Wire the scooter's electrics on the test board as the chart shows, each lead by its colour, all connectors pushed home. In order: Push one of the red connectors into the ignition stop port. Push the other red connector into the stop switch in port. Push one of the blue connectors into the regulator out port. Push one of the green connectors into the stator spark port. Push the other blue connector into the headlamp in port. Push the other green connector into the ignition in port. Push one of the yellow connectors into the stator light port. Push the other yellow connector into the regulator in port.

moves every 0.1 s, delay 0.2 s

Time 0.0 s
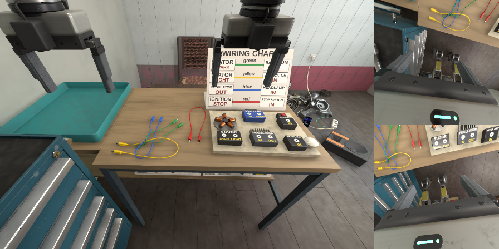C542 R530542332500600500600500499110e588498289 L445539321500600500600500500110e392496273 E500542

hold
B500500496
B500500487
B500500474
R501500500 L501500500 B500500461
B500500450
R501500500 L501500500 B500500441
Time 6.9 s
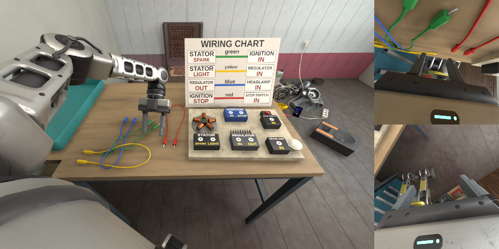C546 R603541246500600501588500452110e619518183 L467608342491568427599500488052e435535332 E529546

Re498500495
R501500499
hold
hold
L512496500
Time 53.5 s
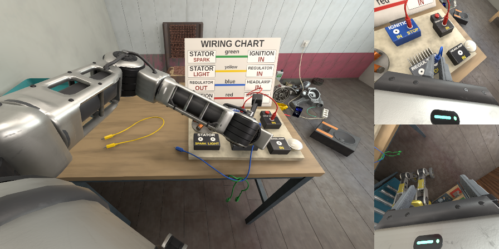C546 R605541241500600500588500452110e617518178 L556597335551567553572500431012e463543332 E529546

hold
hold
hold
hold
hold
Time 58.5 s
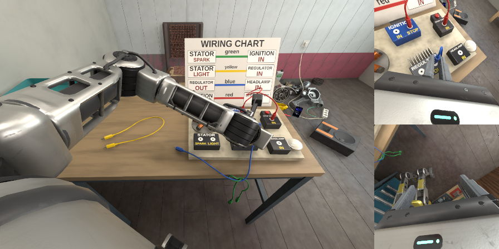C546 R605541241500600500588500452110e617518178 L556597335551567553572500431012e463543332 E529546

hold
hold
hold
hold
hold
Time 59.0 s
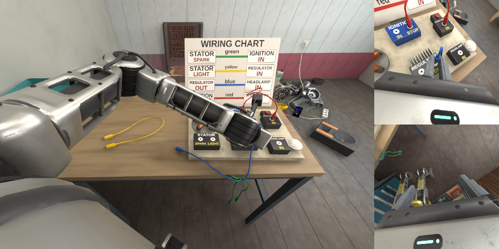C546 R605541241500600500588500452110e617518178 L556597335551567553572500431012e463543332 E529546

L499495496
L499490492
L499485489e503490501
L498482487
L498481486
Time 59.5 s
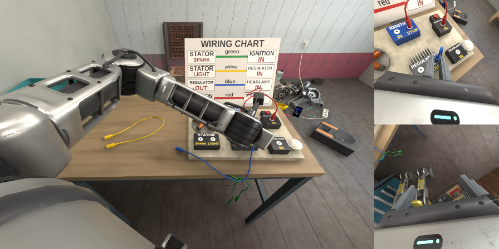C546 R605541241500600500588500452110e617518178 L556594333551567553572500431012e463542332 E529546

L498481486
L498479487
L497479488
L496479490
L495478491e501487500
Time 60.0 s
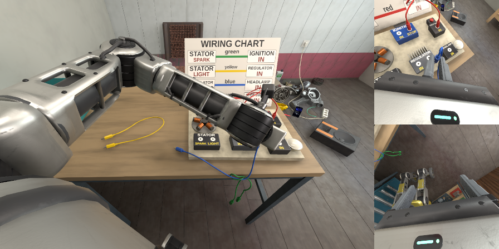C546 R605541241500600500588500452110e617518178 L555584325551567553572500431012e465537333 E529546

L494475492e499483501
Re500501500 L492472492e497482501
L490470494e493484501
L489469496e492482500
L489469497e491482500
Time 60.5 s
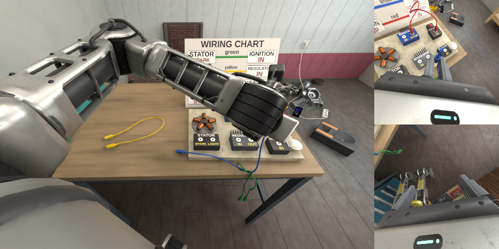C546 R605541241500600500588500452110e617518178 L551570320552567553572500430012e464529333 E529546

L489470497e492484499
L489470497e490483499
L489470497e490481498
L488470497
L489469497
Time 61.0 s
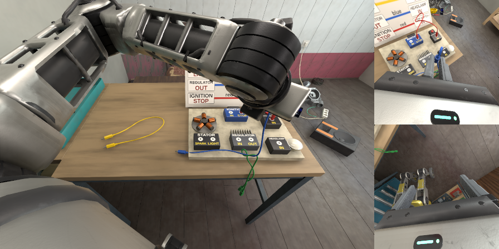C546 R605541241500600500588500452110e617518178 L545553319552567553572500431012e459519333 E529546

L489469497
L489470497
L491475497
L493481498
L496490500
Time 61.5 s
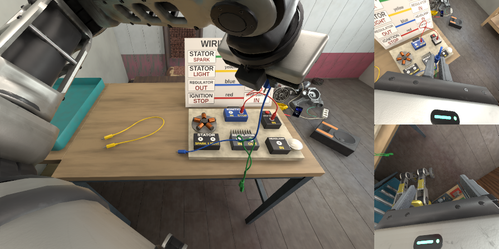C546 R605541241500600500588500452110e617518178 L538536317552567553572500431012e454511331 E529546

hold
hold
hold
hold
hold
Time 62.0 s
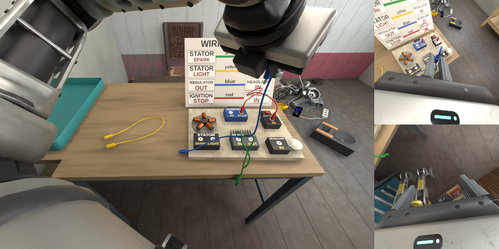C546 R605541241500600500588500452110e617518178 L537533317551567554572500431012e452508331 E529546

hold
L500499500
hold
hold
hold
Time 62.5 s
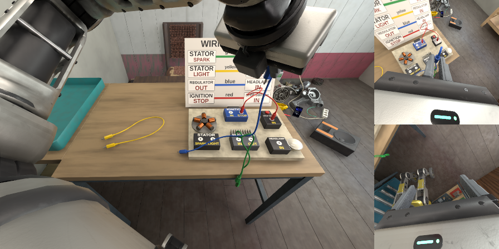C546 R605541241500600500588500452110e617518178 L537533317551567553572500431012e452508331 E529546

hold
hold
hold
hold
hold
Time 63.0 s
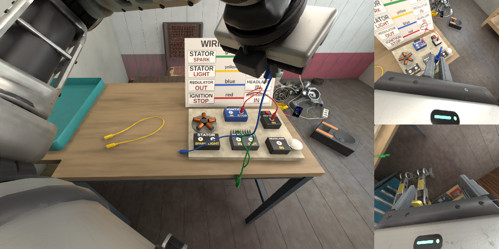C546 R605541241500600500588500452110e617518178 L537532317551567553572500431012e452508331 E529546

hold
hold
hold
hold
L501494500
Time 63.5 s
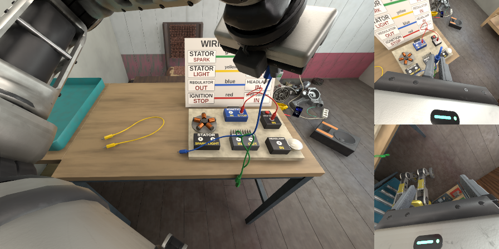C546 R605541241500600500588500452110e617518178 L537532317551567553572500431012e452508331 E529546

L501487500
L502481501
L502477502
L502476501
L502476501e501487495
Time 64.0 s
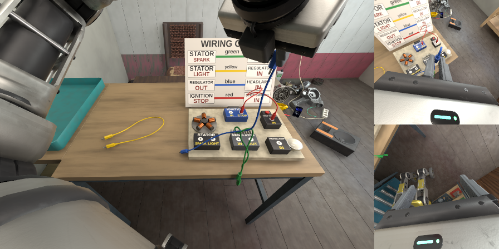C546 R605541241500600500588500452110e617518178 L538526317551567553572500431012e453506330 E529546

L502475502501500499500e500486494
L501475503
L499474505
L497473508
L492472512
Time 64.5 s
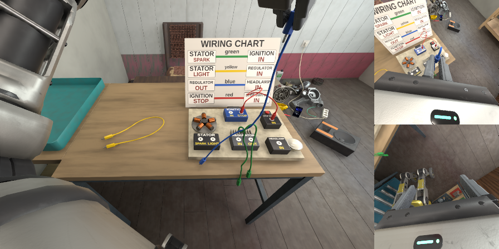C546 R605541241500600500588500452110e617518178 L538513318552567554572500431012e453500327 E529546

L489472516
L486473518
L483475520
L478480521
L474485523
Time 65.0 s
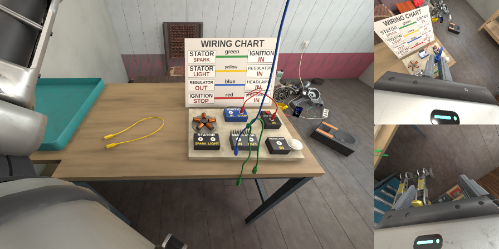C546 R605541241500600500588500452110e617518178 L533498326552567554572500431012e449496326 E529546

L471490525
L468495525e471509499
L467498525e470511498
L466499525e472512497
L466500525
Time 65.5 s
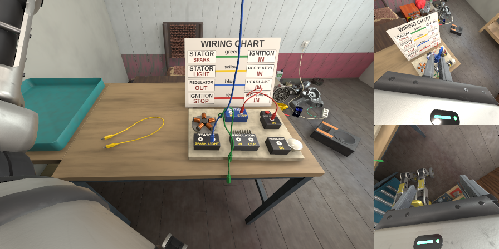C546 R605541241500600500588500452110e617518178 L517492339552566554572500431012e436500325 E529546

L466500525
L466501524
L466501524
L467500523
L468500523
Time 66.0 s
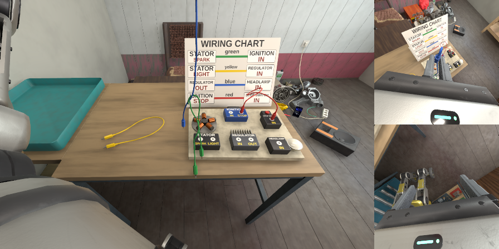C546 R605541241500600500588500452110e617518178 L499492353552566554572500430012e422507324 E529546

L468501522
L469502522e484506492
L469502521
L469501521
L469502521
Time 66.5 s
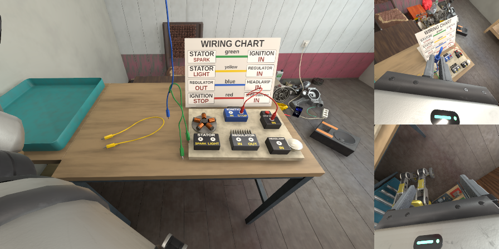C546 R605541241500600500588500452110e617518178 L481493365552566554572500430012e412513320 E529546

L469502521
L469501521
L469501521
L469502521
L469503521
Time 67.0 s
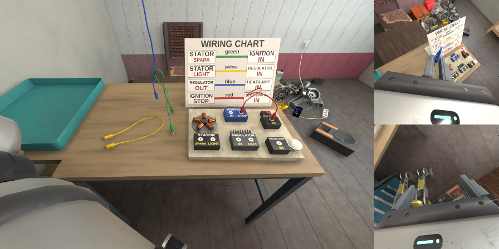C546 R605541241500600500588500452110e617518178 L464493377552566554572500430012e407516317 E529546

L469502521
L470502521
L475501517
L481501513e500493499
L489500507e500495499
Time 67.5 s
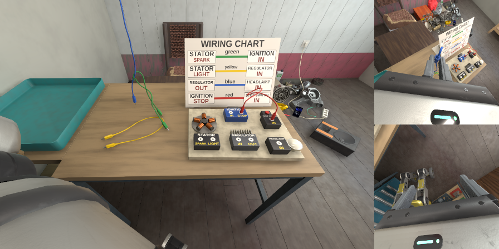C546 R605541241500600500588500452110e617518178 L447495388552567553572500430012e406516317 E529546

hold
hold
hold
hold
hold
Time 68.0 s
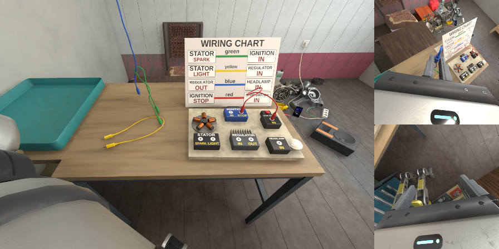C546 R605540241500600500588500452110e617518178 L443495391552566554572500431012e407514316 E529546

hold
hold
hold
hold
hold
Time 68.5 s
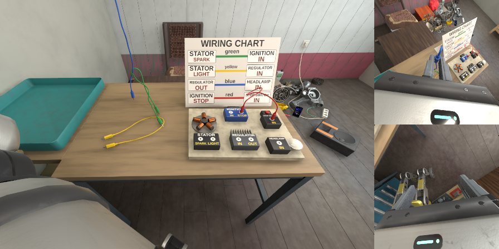C546 R605540241500600500588500452110e617518178 L443495391552566554572500431012e407514316 E529546

hold
hold
hold
hold
hold
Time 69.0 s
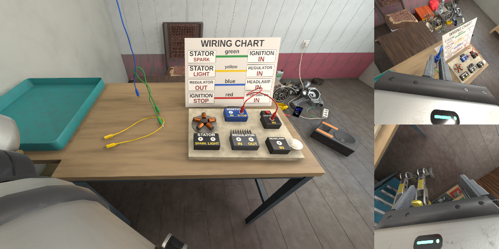C546 R605540241500600500588500452110e617518178 L443495391552566554572500431012e407514316 E529546

hold
hold
hold
hold
hold
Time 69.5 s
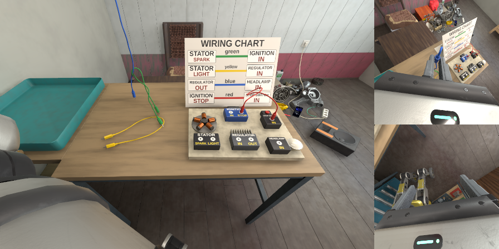C546 R605540241500600500588500452110e617518178 L443495391552566554572500431012e407514316 E529546

hold
hold
hold
hold
hold
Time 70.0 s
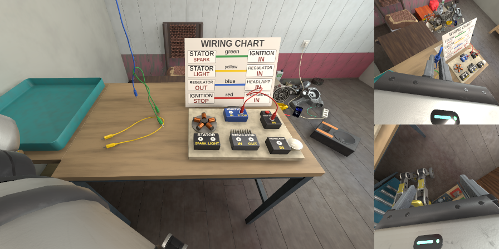C546 R605540241500600500588500452110e617518178 L443495391552566554572500431012e407514316 E529546

hold
hold
hold
hold
hold
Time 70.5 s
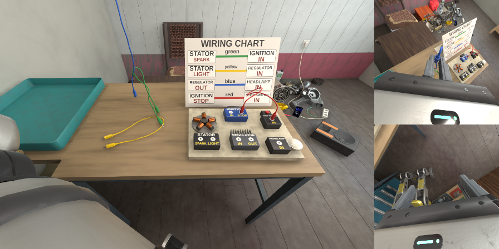C546 R605540241500600500588500452110e617518178 L443495391552566554572500431012e407514316 E529546

hold
L494495497501500499500
L488489494503500497500
L481484491505500496500
L478481489505500495500
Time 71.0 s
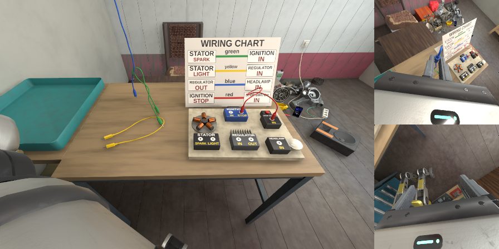C546 R605540241500600500588500452110e617518178 L441493390553565555572500431012e406514316 E529546

L477480488505500495500
L477481488506500495500
L477480488506500495500
L477480488506500494500
L477480488506500494500
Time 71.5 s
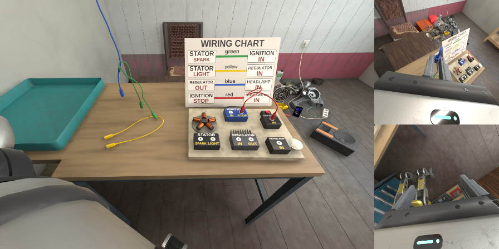C546 R605540241500600500588500452110e617518178 L429483384558554561572500431012e402514312 E529546

L477481488505500495500
L481484490504500496500
L486487493504500497500
L492493496502500498500
hold
